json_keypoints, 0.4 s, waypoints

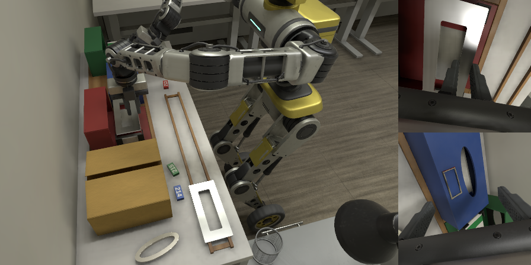R 484 -204 116, 70 -1 -71, 71 -1 70, 104. L 521 34 87, -1 0 -100, -100 1 1, 19. Base. Camera 505 737 711, -19 -65 -74, -96 28 0
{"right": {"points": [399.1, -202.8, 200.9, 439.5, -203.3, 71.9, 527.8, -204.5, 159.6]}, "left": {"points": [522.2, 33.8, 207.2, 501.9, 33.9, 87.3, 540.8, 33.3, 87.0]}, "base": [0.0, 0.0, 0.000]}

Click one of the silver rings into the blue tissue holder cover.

{"right": {"points": [388.3, -220.8, 202.9, 419.2, -219.2, 76.9, 498.7, -224.9, 134.9]}, "left": {"points": [523.2, 34.2, 194.0, 512.5, 34.1, 74.1, 532.5, 33.8, 74.0]}, "base": [-0.2, 0.0, 0.000]}
